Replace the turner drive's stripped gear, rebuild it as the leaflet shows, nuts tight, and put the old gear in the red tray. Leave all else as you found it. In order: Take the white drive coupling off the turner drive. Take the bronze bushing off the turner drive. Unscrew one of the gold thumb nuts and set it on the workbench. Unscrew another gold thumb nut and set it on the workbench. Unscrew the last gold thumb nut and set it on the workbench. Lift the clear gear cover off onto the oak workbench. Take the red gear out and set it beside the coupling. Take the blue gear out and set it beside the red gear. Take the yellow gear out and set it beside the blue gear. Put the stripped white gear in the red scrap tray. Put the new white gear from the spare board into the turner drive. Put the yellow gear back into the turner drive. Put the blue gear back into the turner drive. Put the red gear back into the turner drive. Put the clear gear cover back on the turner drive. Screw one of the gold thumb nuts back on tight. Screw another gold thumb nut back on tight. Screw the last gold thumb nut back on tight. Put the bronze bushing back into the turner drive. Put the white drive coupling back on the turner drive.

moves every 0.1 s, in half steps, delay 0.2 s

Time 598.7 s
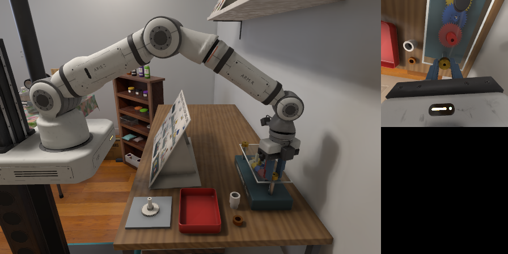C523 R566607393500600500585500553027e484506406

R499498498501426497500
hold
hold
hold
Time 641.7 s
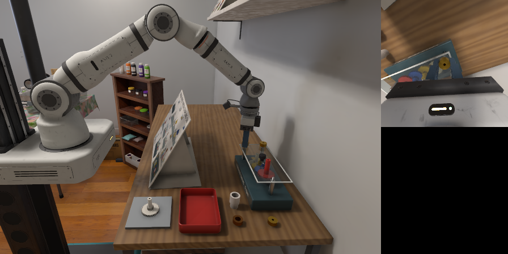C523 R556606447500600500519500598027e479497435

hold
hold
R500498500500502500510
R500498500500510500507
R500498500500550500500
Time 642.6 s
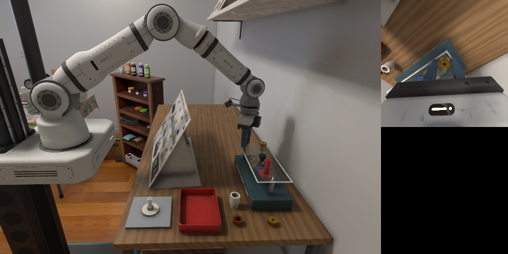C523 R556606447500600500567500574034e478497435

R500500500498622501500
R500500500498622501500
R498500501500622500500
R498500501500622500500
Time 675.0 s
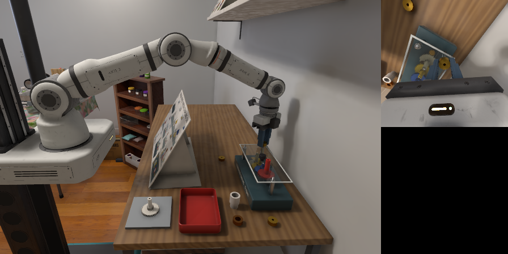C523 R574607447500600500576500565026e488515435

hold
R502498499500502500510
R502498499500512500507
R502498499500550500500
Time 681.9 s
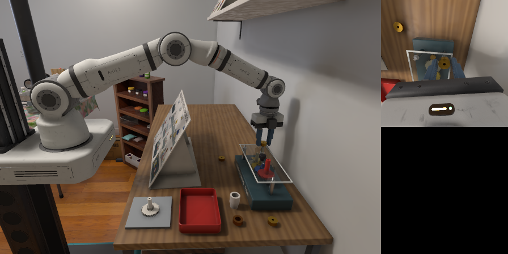C523 R574606447501600500600499497033e487515435

R498500501501618502500
R500498500500618500500
R499498498498618501500
R500500500498618501500
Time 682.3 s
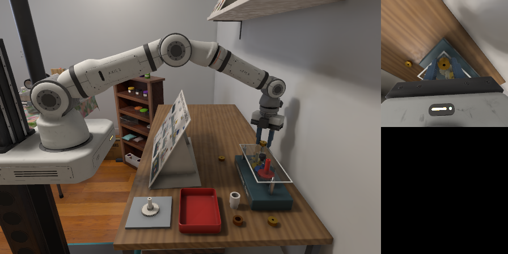C523 R574607447500600500571500430033e488515435

R500500500500618500500
R498498501500618500500
R497498499500618500500
R500500500500618500500
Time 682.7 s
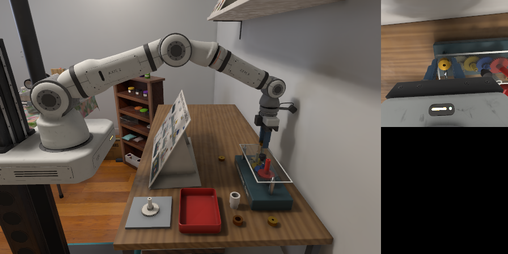C523 R574607447500600500493500400033e488515435

R500500500500618500500
R500500500498618501500
R500498500498618501500
R500500500500618500500
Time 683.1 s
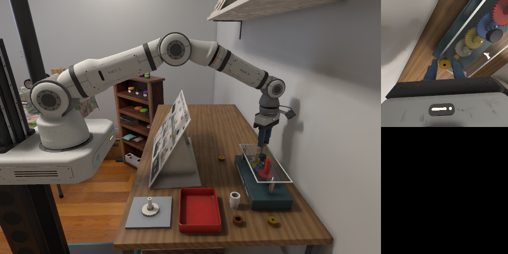C523 R574607447500600500414500449033e487515435

R500498500500618500500
R500498500500618500500
R500500500500610500500
R498500501500572500500
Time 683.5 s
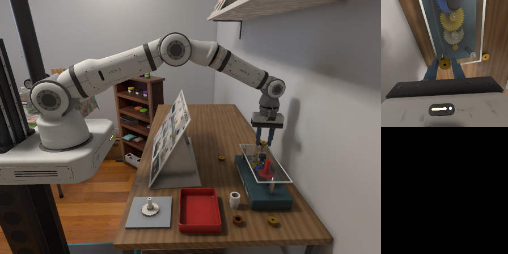C523 R574606447500600500402500521033e488515435

hold
hold
hold
R499500498500500500500
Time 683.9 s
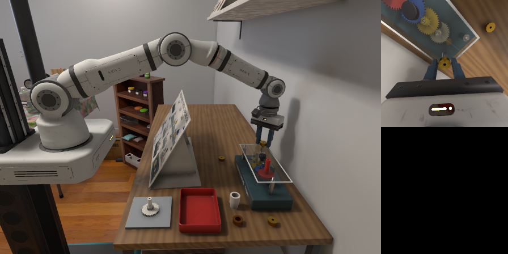C523 R574606447500600500426500568033e487515435

R499500498500500500467
hold
R500498500500498500500
R500498500500496500500
R500500500500488500500
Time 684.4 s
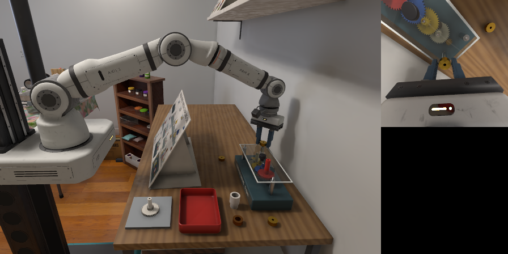C523 R574606447500600500426500567033e487515435

R500500500500452500500
R502500499500414500500
R500500500500392500500
R500500500502384499500
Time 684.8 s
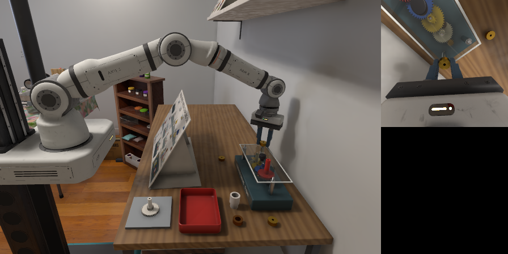C523 R574606447500600500412500548027e487515435

R500500500502382499500
R500500500502382499500
R500500500502380499500
R500500500502380499500
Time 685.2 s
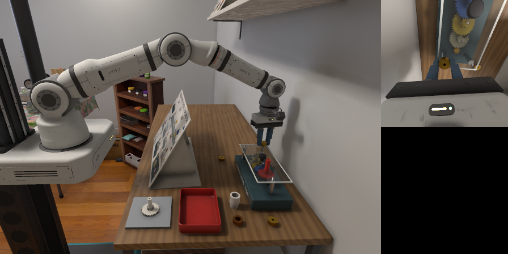C523 R574606447500600500405500468026e487515435

R500500500502382499500
R500500500502382499500
R500500500502382499500
R500500500502382499500
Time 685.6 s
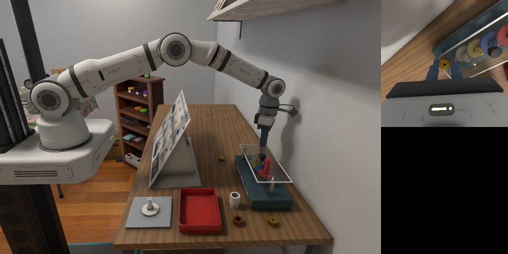C523 R574606447500600499473499404026e488515435

R500500500502382499500
R500500500502382499500
R500500500503382501500
R500500500503382501500
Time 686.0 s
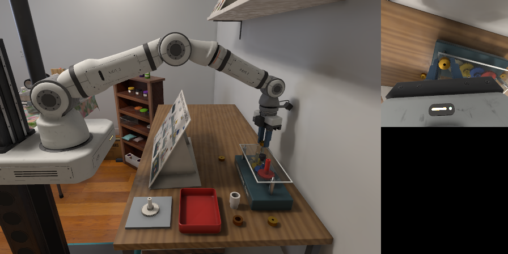C523 R574606447500600499546499411026e487515435

R500500500503382501500
R500500500502382499500
R500500500502382499500
R500500500500382500500
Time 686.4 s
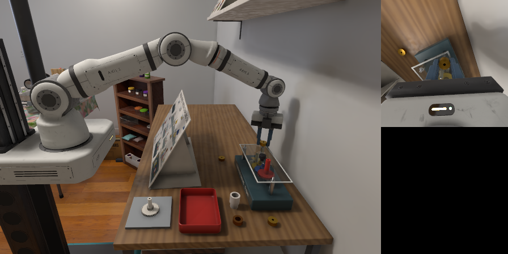C523 R574606447500600500599500487026e487515435

R502500499500380500500
R502500499502388499500
R502500499502430499500
R502500499500474500500
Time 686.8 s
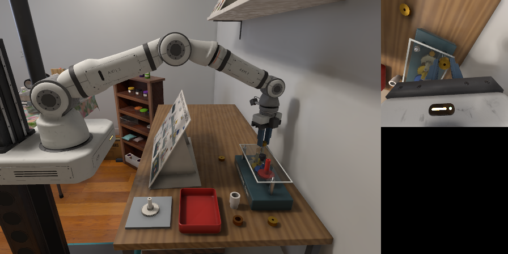C523 R574606447500600500581500558026e487515435

hold
hold
R502500499500502500510
R502500499500510500507
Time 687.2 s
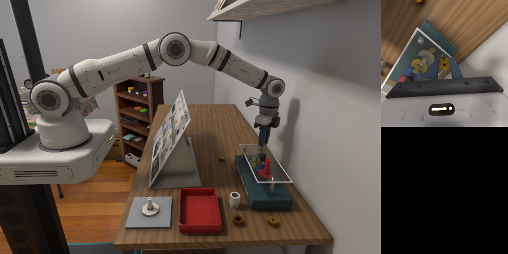C523 R574606447500600500568500574026e487515435

R502500499500550500500
R498498501500592500500
R497498499500614500500
R500498500500618500500
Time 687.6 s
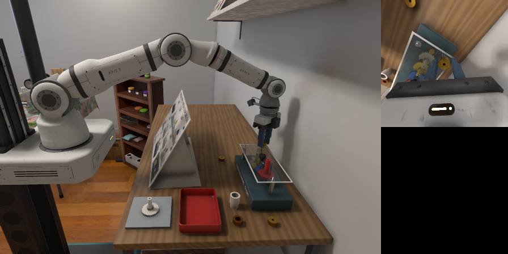C523 R574606447500600500583500556033e488515435

R500500500500620500500
R500500500498620501500
R500500500498620501500
R500500500500620500500
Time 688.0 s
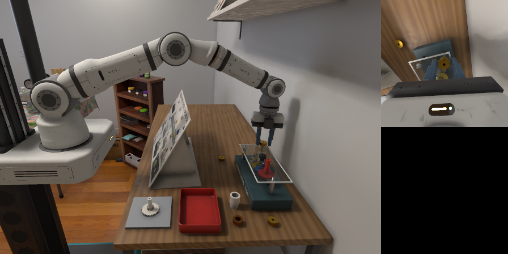C523 R574606447500600500593500464033e487515435

R498500501500622500500
R497498499500622500500
R500500500500620500500
R500500500500612500500
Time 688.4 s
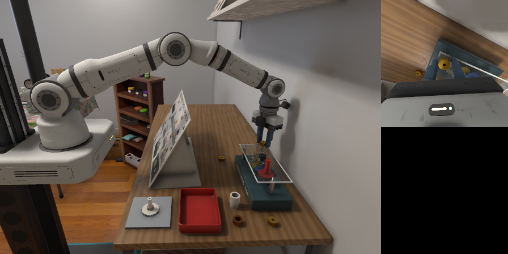C523 R574606447500600500542500409033e487515435

R500500500501572502500
R500498500501528502500
hold
hold
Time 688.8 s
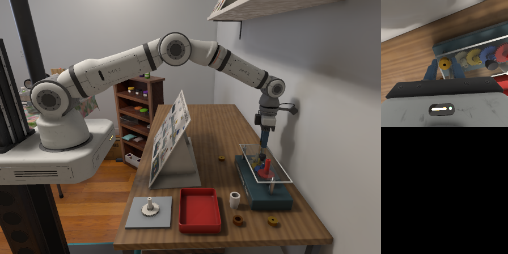C523 R574606447500600500478500402033e488515435

R499500498500498500467
hold
R500500500500496500500
R499500498499486498500
R499500498499450498500
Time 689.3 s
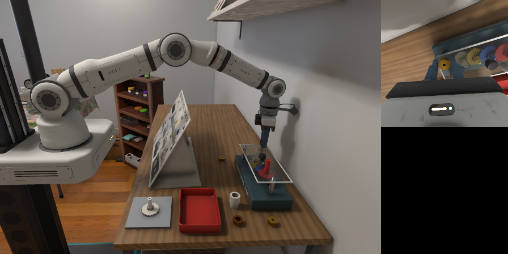C523 R574606447500600500479500402027e488515435

R499500498500412500500
R499500498500390500500
R499500498500382500500
R499500498500380500500
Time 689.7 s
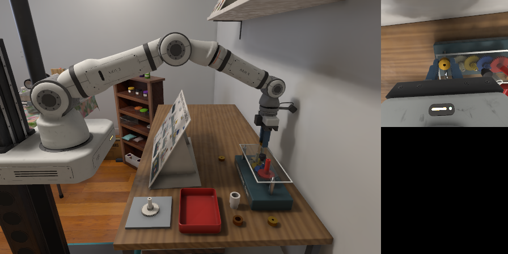C523 R574606447500600500513500401026e487515435

R499500498502378499500
R499500498502378499500
R499500498502380499500
R501500497500380500500
